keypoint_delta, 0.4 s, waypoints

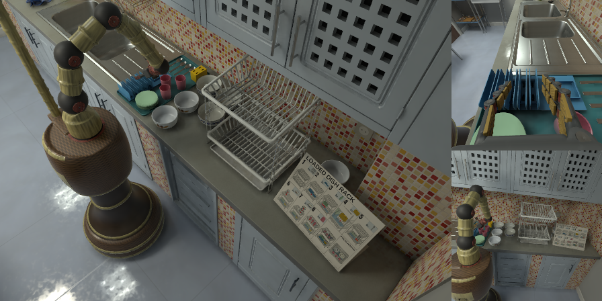R -485 1301 1580, -56 63 54, 69 -1 72, 74. Base. Camera 1424, 0 79 61, 100 0 0

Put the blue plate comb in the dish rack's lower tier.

R481562513501496507505498502 B500500500
